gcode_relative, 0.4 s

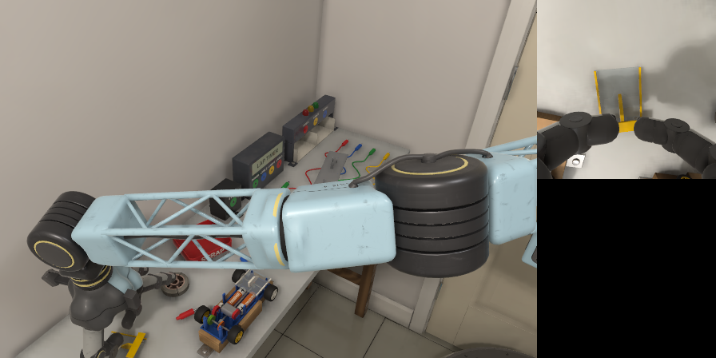R 652 672 44, 5 -12 -99, 39 -91 13, 13, tips 0 -19 158, 30 125 157, 0 17 160, -30 125 157. Camera 141 865 730, 54 -61 -58, -74 -67 1

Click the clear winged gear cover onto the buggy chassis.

G91 G1 X0.6 Y0.0 Z-25.4 A0.0 B0.0 C0.0 S12.8
